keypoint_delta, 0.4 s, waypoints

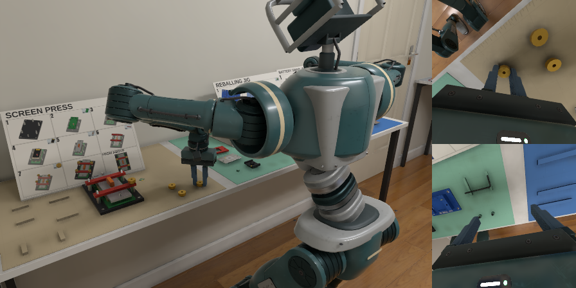R 399 425 1412, 0 100 -1, 82 1 57, 110. L -65 548 1014, 0 100 -1, -97 0 23, 24. Base. Camera 564, -1 37 93, 100 2 0

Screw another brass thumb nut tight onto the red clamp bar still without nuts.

L491420492522500493477500509 B500500500
